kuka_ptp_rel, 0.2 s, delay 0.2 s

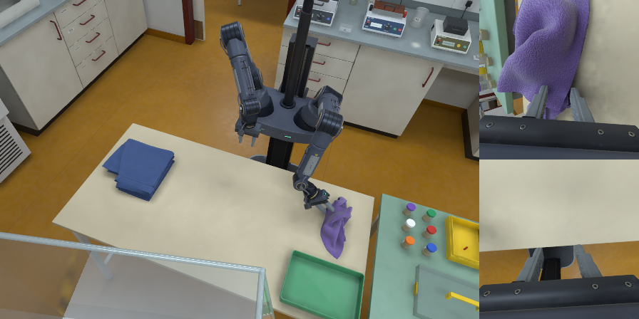R joints -21 24 2 114 -25 52 39, 382 -106 233, 0 -1 -100, 1 -100 1, 50. L joints -4 67 -13 95 -80 58 67, 476 352 33, 1 74 -67, -1 -67 -74, 35. Torso joints 592. Base. Camera 1422 170 1410, -61 -18 -77, -33 94 5

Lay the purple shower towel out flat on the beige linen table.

L: GRIP(27.7)
